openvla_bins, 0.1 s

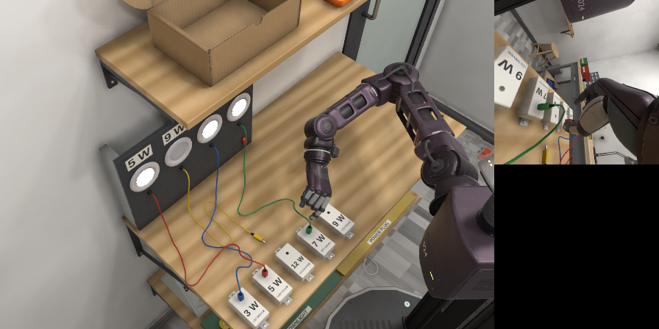R 149 111 1191, -45 82 36, 38 54 -75, 22, tips 12 16 104, 13 64 105, 6 36 61, -8 33 53, -18 33 47. Base. Camera 1132, 1 -59 -81

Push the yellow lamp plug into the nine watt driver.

116 128 127 131 155 126 69 128 128 128 128 128 128 128 128 128 128 128 128 128 127 127 128 128 128
